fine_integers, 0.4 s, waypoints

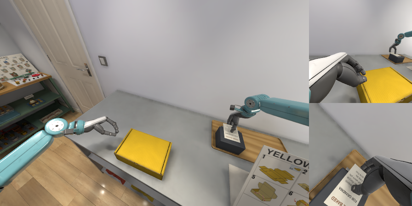R 493 -490 84, -38 19 -91, 81 -40 -42, 38, tips 15 20 125, 21 73 125, 5 73 125. L 444 178 162, -25 -72 -64, -90 42 -12, 2, tips 15 -38 124, 21 -55 125, 4 -56 125. Base. Camera 128 -4 604, 77 -4 -64, -5 -100 0
49257,-49036,8386,-23442,-14522,3201,3831,1505,2009,12468,2132,7346,12532,457,7334,12501,44363,17766,16177,12180,-20374,7119,236,1527,-3813,12417,2119,-5541,12510,397,-5559,12529,0,0,0

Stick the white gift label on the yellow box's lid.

49247,-49236,8586,-23386,-14618,3208,3726,1519,2010,12473,2128,7296,12580,457,7329,12505,44384,17790,16197,12180,-20375,7119,234,1542,-3818,12453,2117,-5558,12505,377,-5550,12491,-21,44,-2
